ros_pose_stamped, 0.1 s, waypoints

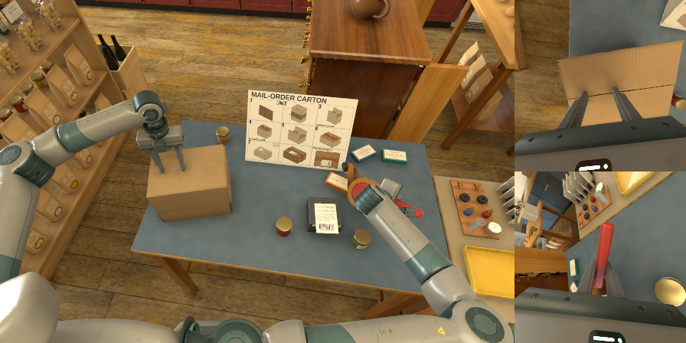R 518 -744 157, 37 -61 -70, -60 42 -68, 22. L 635 2 217, -9 -1 -100, 12 -99 0, 60. Base. Camera 53 -287 1029, 57 0 -82, -2 -100 -2
right_pose: {position: {x: 0.5177, y: -0.7443, z: 0.1566}, orientation: {x: -0.380, y: 0.841, z: -0.383, w: 0.046}}
right_gripper: {position: 0.0218}
left_pose: {position: {x: 0.6350, y: 0.0024, z: 0.2168}, orientation: {x: 0.997, y: 0.060, z: -0.043, w: 0.002}}
left_gripper: {position: 0.0599}
base: {forward: 0.0000, left: 0.0000, turn_left: 0.000}

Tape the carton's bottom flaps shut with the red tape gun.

right_pose: {position: {x: 0.5369, y: -0.7089, z: 0.1899}, orientation: {x: -0.487, y: 0.723, z: -0.484, w: 0.070}}
right_gripper: {position: 0.0000}
left_pose: {position: {x: 0.6348, y: 0.0028, z: 0.2136}, orientation: {x: 0.997, y: 0.059, z: -0.044, w: 0.002}}
left_gripper: {position: 0.0600}
base: {forward: 0.0002, left: 0.0007, turn_left: 0.000}
